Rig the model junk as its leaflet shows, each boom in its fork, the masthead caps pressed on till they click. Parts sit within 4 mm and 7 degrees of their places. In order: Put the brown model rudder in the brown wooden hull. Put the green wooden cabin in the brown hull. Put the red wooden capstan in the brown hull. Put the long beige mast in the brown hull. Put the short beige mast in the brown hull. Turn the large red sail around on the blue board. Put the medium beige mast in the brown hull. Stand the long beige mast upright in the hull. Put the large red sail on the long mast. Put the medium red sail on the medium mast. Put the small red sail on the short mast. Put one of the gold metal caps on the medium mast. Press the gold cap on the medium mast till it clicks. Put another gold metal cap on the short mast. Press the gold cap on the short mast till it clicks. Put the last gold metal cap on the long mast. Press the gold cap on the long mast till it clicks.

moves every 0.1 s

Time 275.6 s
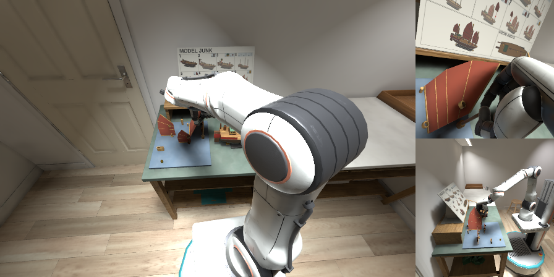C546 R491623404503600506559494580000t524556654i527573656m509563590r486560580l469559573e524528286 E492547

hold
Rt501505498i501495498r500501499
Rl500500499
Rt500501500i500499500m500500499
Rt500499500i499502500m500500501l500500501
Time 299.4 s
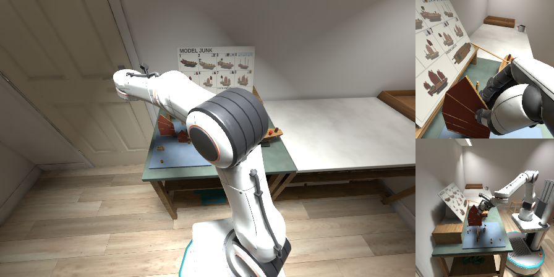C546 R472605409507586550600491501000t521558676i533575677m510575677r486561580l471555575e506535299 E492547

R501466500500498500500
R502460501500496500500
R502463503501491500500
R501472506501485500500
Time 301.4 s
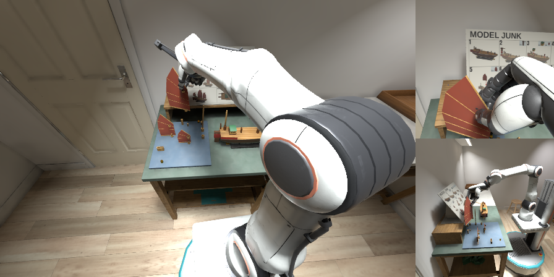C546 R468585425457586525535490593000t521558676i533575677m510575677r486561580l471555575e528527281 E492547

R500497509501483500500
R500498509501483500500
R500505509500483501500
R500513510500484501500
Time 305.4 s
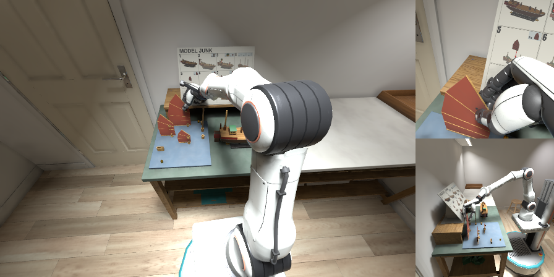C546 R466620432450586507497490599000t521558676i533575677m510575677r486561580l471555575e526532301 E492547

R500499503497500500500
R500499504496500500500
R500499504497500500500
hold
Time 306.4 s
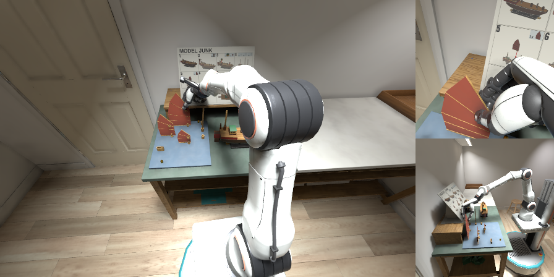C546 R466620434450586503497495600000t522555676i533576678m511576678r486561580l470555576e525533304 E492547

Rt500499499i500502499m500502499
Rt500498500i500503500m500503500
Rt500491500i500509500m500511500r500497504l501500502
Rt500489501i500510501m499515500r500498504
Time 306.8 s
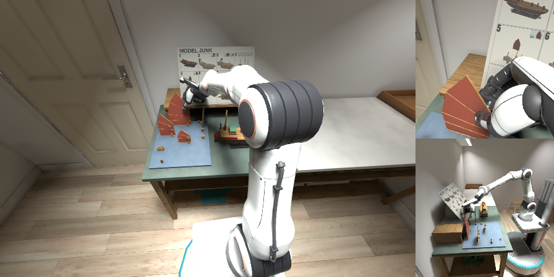C546 R466620434450586503497495600007t521552676i533581677m511580677r486561581l470555576e525533304 E492547

Ri500508501m498515500r500497509l500501505
Rt500496500m498510500r500499506l500500505
Rm498505500l500500505
Rm499502501r500500503
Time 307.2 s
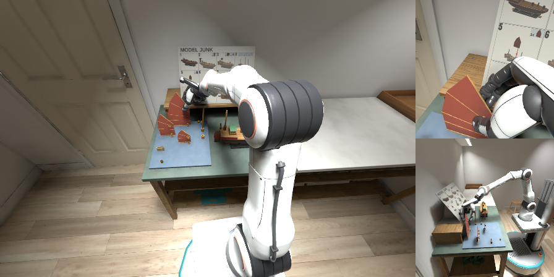C546 R466620434450586503497495600026t521544676i533588678m508595677r486558589l469555582e525533304 E492547

Rm499500501l501500502
Rm500499501r500500503l501500502
Ri501501500m500498501r500500503
Rm501497501r500499502
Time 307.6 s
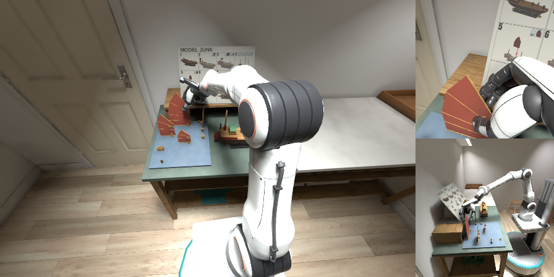C546 R466620434450586503497495600026t522544676i534589678m508593678r486558593l470555585e525533304 E492547

Rm501496500
R501494499
R501486499
R501475499
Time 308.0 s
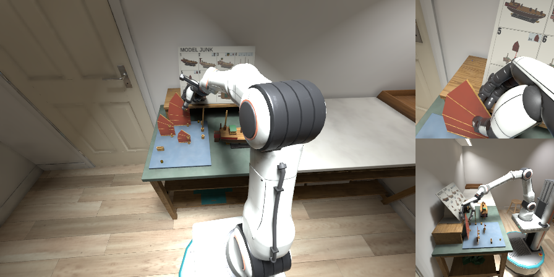C546 R466616434450586503497495600024t521544676i534589678m509590678r486557593l470555585e525532303 E492547

R501467499
R501461499
R501460499
R500467499
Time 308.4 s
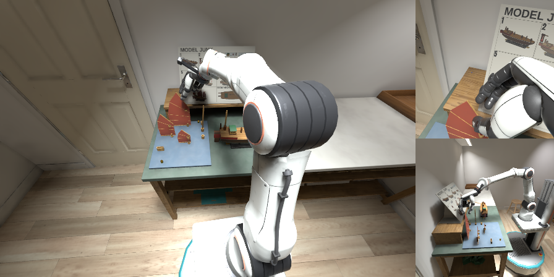C546 R466600434450586503497495600024t521544676i534589678m509590678r486557593l470555585e526531299 E492547

R500475499
R500484498
hold
hold
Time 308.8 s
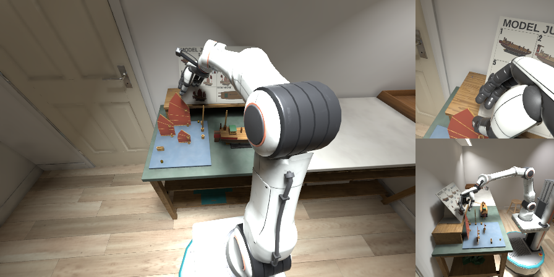C546 R466595434450586503497495600024t521544676i534589678m509590678r486557593l470555585e526531298 E492547

hold
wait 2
Rt499494502i499509502m499495496
Rt499476504i497528504m498479479
Rt500459502i494544501m499474455
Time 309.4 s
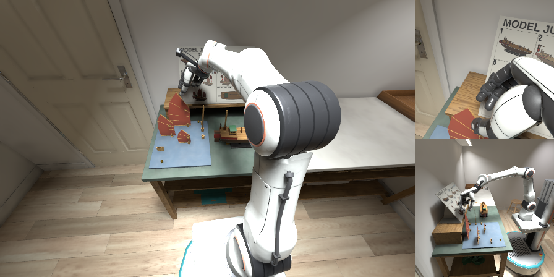C546 R466595434450586503497495600034t521535679i533601681m508581671r486557593l470555585e526531299 E492547

Rt501455498i491542497m501481442
Rt501466496i492530495m502492456
Rt500480496i493515496m501499480
Ri497506498m500499492
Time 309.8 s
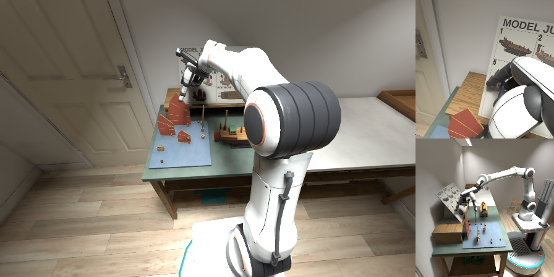C546 R466595434450586503497495600095t521488676i523647677m509561611r486557593l470555585e526531298 E492547

Rm500501494
hold
R502499499t500507501i500497501m500501498
R507501496500500497500t500512502i499492502
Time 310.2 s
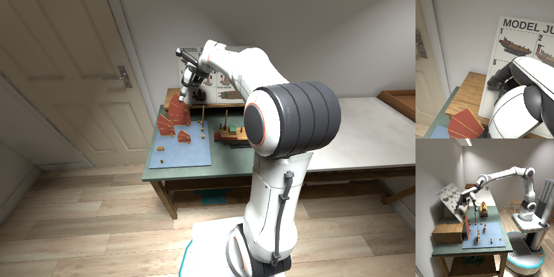C546 R466595434450586503497495600097t521487676i522648676m509562605r486557593l470555585e526531299 E492547

R513503492500500494500t500515501i499489502
R517503489501500492500t500512500i500489501
R520504488501500490500t500509500i500489500
R521505488501500489500t500510500i500491500
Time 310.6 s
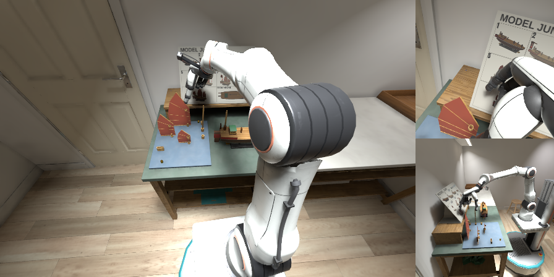C546 R473597430460591504496494600072t521503677i521633679m509562606r486557593l470555585e527529294 E492547

R521506489501500489500t500512500i500491500
R520506488501500489500t500510500i500491500
R520506488501500489500t500509500i500491500
R520506488501500489500t500508496i500491499
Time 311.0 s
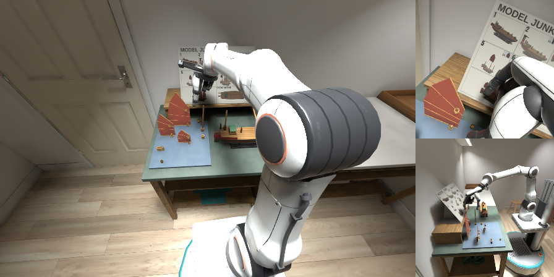C546 R483600425474596506496493600054t521516677i521621679m509562606r486557593l470555585e529528288 E492547

R520506488500500489500t500509490i500490495
R520506488500501489500t500510484i500489488
R519507489501500490500t501506487i502488479
R514509492501500492500t501504491i502489484
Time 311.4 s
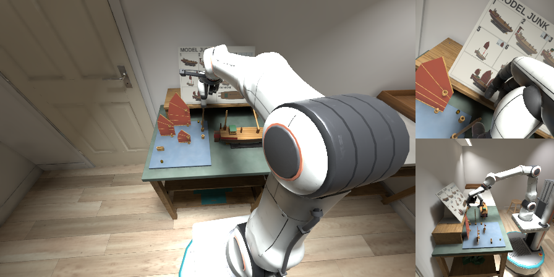C546 R492604421489599507495492600033t522529662i522604665m509562606r486557593l470555585e530527283 E492547

R509512494500500494500t502507493i502490492
R504508496t502512495i502490499
Ri501494500
Ri501496500
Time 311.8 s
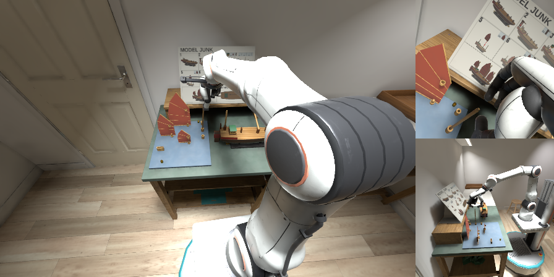C546 R495607419494600507494492600016t524540655i525592657m509562605r486557593l470555585e530527282 E492547

Rt500503500
Rt500501500
Rt500501500
R501501500t500499499i500497499m500500499l500500499
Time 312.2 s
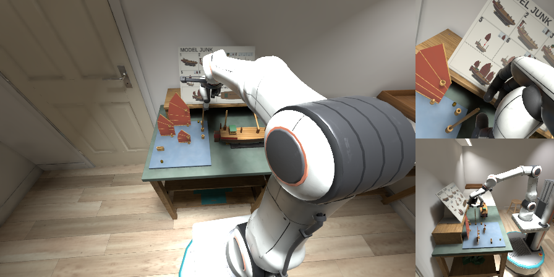C546 R495607419494600507494492600013t524542655i525591657m509562605r486557593l470555585e530527282 E492547

R499507501t500501500i499499500m501500500l500501500
R498513501m500500501
R498518501t500501500m500500501
R499519500
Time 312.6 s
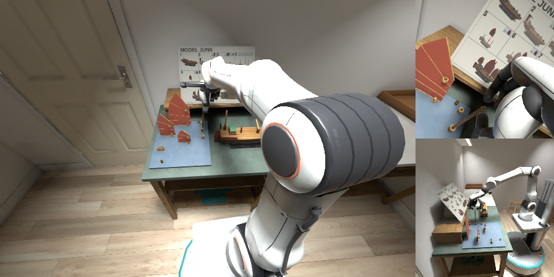C546 R494614420494600507494493600012t524543655i524591657m509562606r486557593l470556585e529527284 E492547

R499516500i500500499l500499500
R500509499
R500503499
hold
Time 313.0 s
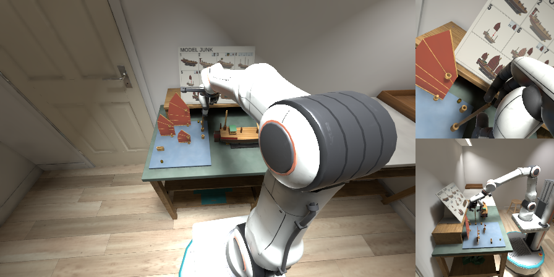C546 R493617420494600507494493600012t524543655i525591656m509562606r486557593l470555585e529528286 E492547

hold
R501499499
Rt500505500i500495500
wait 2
Rt500502500i501495500
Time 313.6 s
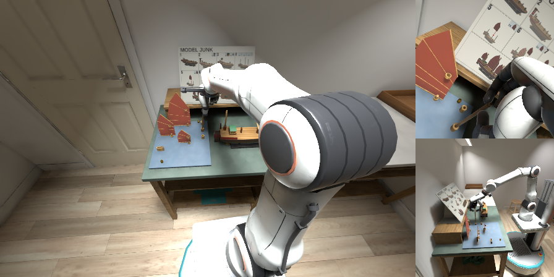C546 R493617420494600507494492600005t524548654i525586657m509562606r486557593l470555585e529528286 E492547

Rt500502500i501495500
Ri501495500
Rt500503500i500495500
Rt500504500i500495500
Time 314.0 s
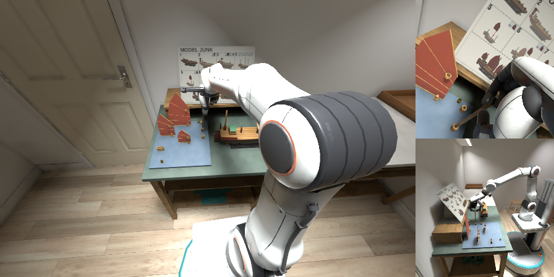C546 R493617420494600507494492600000t524550655i526581657m509562606r486557593l470555585e529528286 E492547

Rt500504500i500495500
Rt500504500i501495500
Rt500501499i500498499m500500499
Rt501503498i501496497m500500496r499501497l501501497
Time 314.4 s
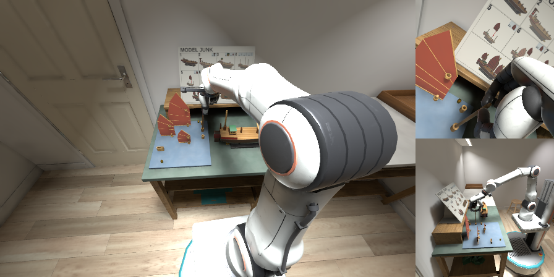C546 R493617420494600507494492600000t524552655i526578658m509562605r486557593l470555585e529528286 E492547

Rt501505497i501495496m500499495r500500496l501501496
Rm500500495r500500496
Rt501506497i501494497m500500495r500500496l501501496
Rt501506498m500500495r500500496
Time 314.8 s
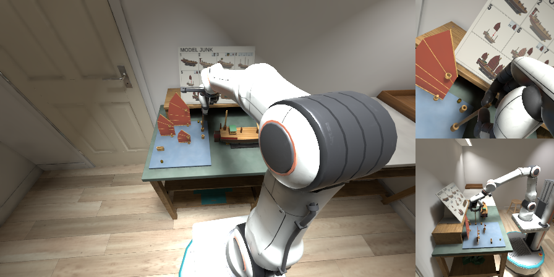C546 R493617420494600507494492600000t524553654i526577656m509562599r486557589l470556580e529528286 E492547

Rm500500496r500501496l501501497
Rm500500496r500501496l500501497
Rm500500496r499501496l500501497
R501495499m500500496r499501496l500501497
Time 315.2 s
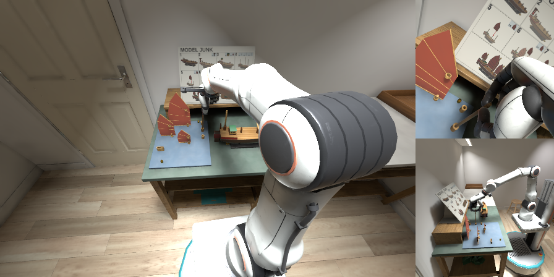C546 R493617420494600507494492600000t525553654i526577656m509562593r486558583l470558576e529528286 E492547

R501489499
R502483499m500502498r500502498l500501497
R502481499
R502482499
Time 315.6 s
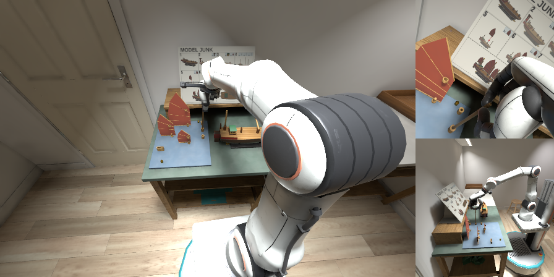C546 R494611420494600507494492600000t525553654i526577656m509563590r486560580l469559573e529527284 E492547

R501484499m500501499r499502499
R501490499
hold
R501498500500500501500
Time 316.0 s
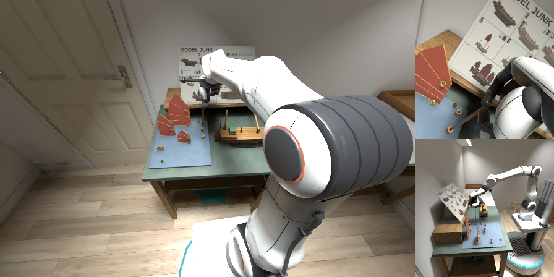C546 R494607420494600507494492600000t525553654i526577656m509564589r485561580l469559572e529527283 E492547

hold
hold
Rl501500502
hold
Rr500500499
Rl501499501
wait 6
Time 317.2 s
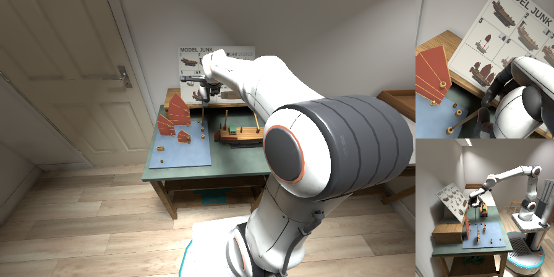C546 R494607420493600507494492600000t525553654i526577656m509564589r485561580l469559574e529527283 E492547

R501490499
R502479499
R510468497
R521464495
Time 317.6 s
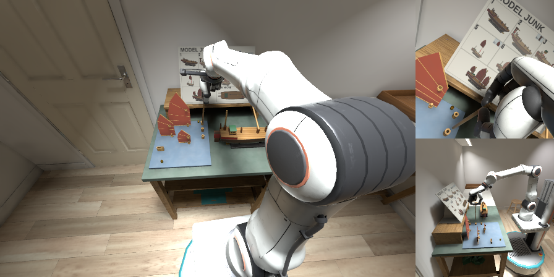C546 R496599420494600508495492600000t525553654i526577656m509564589r485561580l469559574e530527281 E492547

R535470493500500499500
R547480491
R552487490499500499500
R553488490499500499500
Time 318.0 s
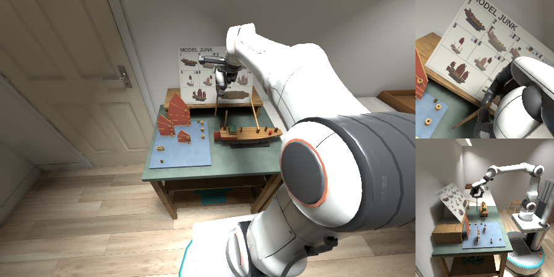C546 R514589416494600508494492600000t525553654i526577656m509564589r485561580l469559574e532526275 E492547

R552489491499500498500
R553489491
R552489491499500498500
R553489490
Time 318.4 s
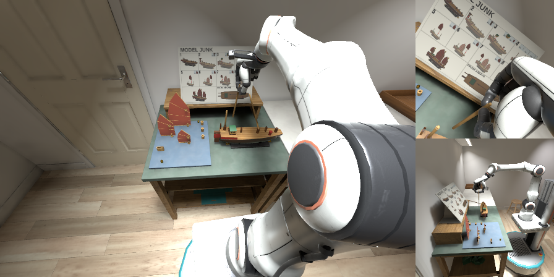C546 R537584412496600507494493600000t525553654i526577656m509564589r485561580l469559574e532526272 E492547

R552489490
R552489491499500498500
R553489491
R552489491499501498500
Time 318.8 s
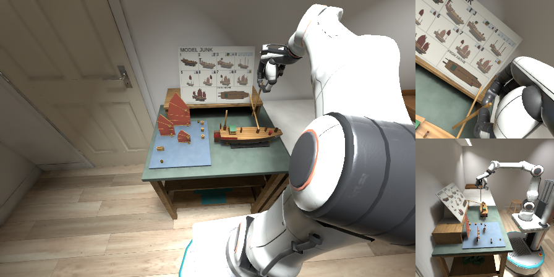C546 R560579408497600507494493600000t525553654i526577656m509564589r485561580l469559574e533526274 E492547

R552489491
R551491491499500498500
R550503491
R545516492500500498500
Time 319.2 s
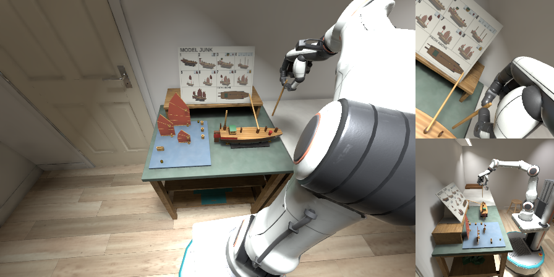C546 R583577404499600506494494600000t525553654i526577656m509564589r485561580l469559574e537527280 E492547

R530530495
R515538497
R504533499
R500522499
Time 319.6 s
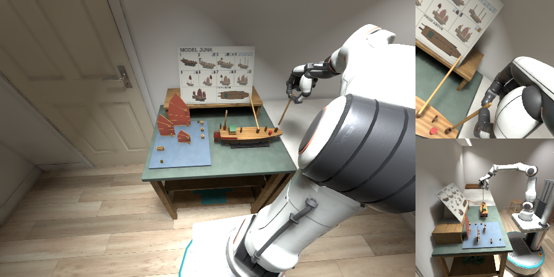C546 R592591403499600506494494600000t524553654i526577656m509564589r485561580l469559574e539527282 E492547

R499510499
hold
R499499500
hold
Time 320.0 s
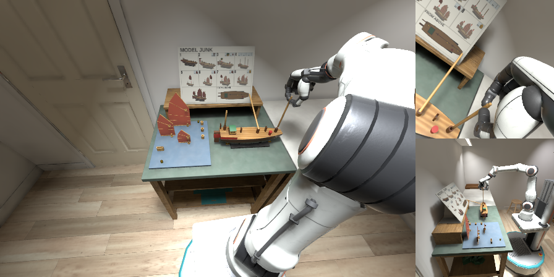C546 R592594403500600506494494600000t524553654i526577656m509564589r485561580l469559574e539527282 E492547

hold
hold
hold
R499500500
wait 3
R499502498
R499505497
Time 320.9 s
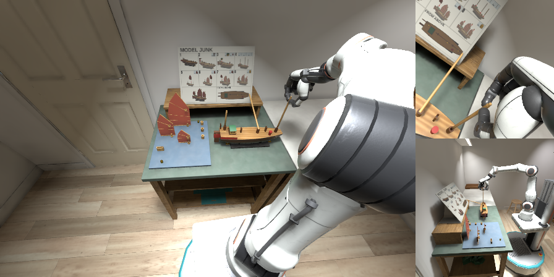C546 R592594403500600506494494600000t524553654i526577656m509564589r485561580l469559574e539527281 E492547

R499506498
R500504499
R500502500
hold
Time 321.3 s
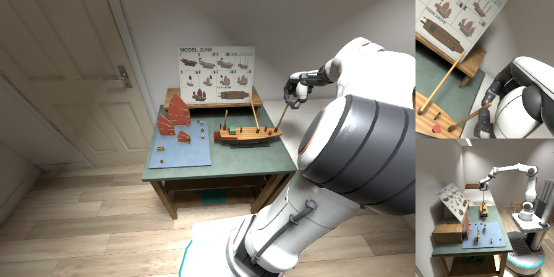C546 R592597403500600506494494600000t524553654i526577656m509564589r486561580l469559574e539527281 E492547

hold
hold
R499503499
R500507499
R500508499
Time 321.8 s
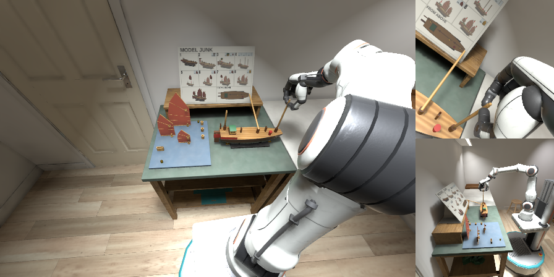C546 R591598403500600506494494600000t524553654i526577656m509564589r485561580l469559574e539527281 E492547

R500508499
R499507500
R500507500
R500504499
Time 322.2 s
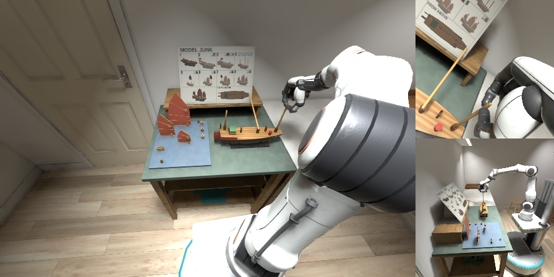C546 R591602403500600506494494600000t524553654i526577656m509564589r485561580l469559574e539527282 E492547

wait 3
Rt500503499i500497499l500500501
Rt500499500i500499500r500500499l500500501
Ri500501500r500500499l501500500
Rt500498500i500502500r500500499l501500500
Rt500498500i500503500r499500500
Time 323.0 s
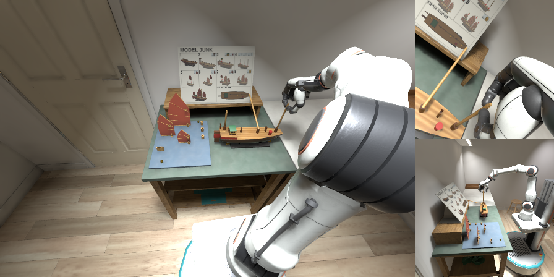C546 R592602402500600506494494600000t524551654i526579657m509564589r486561579l469558574e539527282 E492547

Rt500497500i500503500r500500501
Rt500492500i499509500m500498506r500498505l500499502
Ri498510500m500499508r500499505l500500504
Rm500500508r500495506l500500505
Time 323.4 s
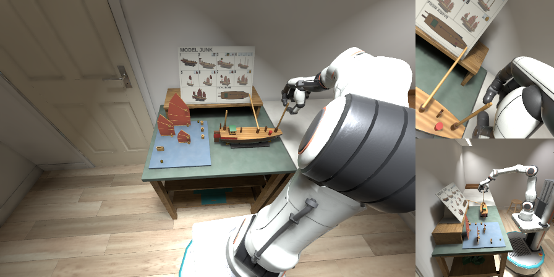C546 R592602403500600506494494600009t524544654i525587657m509562594r486559584l468558576e539527282 E492547

Rm499500509r501496506l501500505
Ri500501500m499499507r501497505l501499503
Rm500500503r500500503l500500502
Rm500500503r500500502l500500502
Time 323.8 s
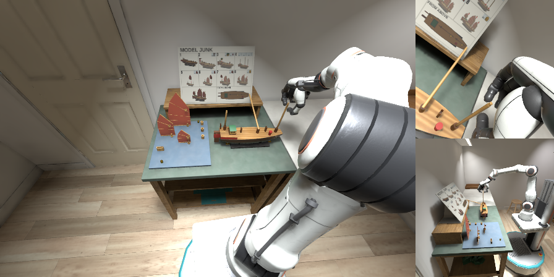C546 R592602403500600506494494600013t524542654i525591657m509562603r486556590l469557581e539527282 E492547

Rr500501502l500500502
Rr500501502
Rr499501503l501498502
Rl501499501
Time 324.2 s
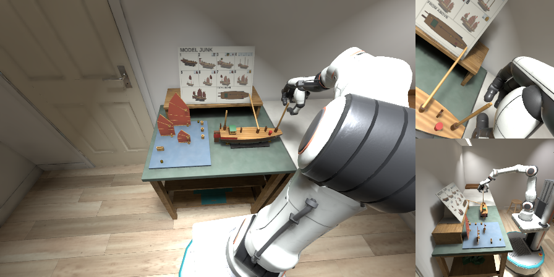C546 R592602403500600506494494600013t524542654i525591657m509562605r486557593l469557583e539527282 E492547

R499494500l501499501
R499485500l501499501
R497477501499497499500
R493474504498492498500
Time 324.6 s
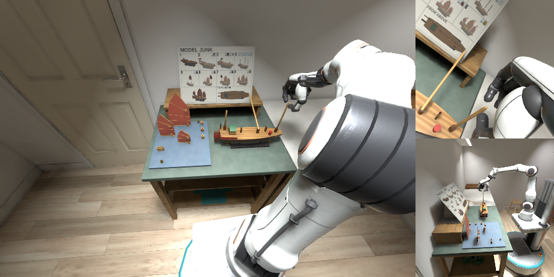C546 R591596403500600506492494599013t524542654i525591657m509562605r486557594l470555585e539527282 E492547

R489480508496488496500
R487492510496485495500
R486501512496483495500
R486503512495483495500
